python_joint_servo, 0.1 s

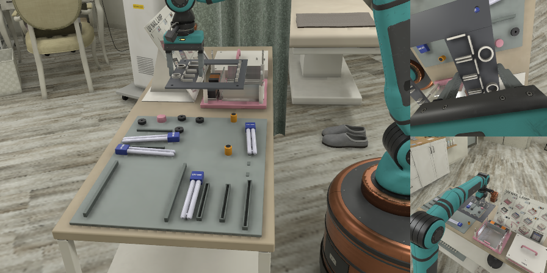R joints -31 12 89 0 78 97, 676 371 162, 0 1 -100, 91 41 0, 80. Camera -35 1363 610, 48 -73 -48, -85 -53 -5
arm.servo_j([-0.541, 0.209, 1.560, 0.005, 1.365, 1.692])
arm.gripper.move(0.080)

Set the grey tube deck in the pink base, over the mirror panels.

arm.servo_j([-0.437, 0.161, 1.620, -0.002, 1.357, 1.591])
arm.gripper.move(0.070)
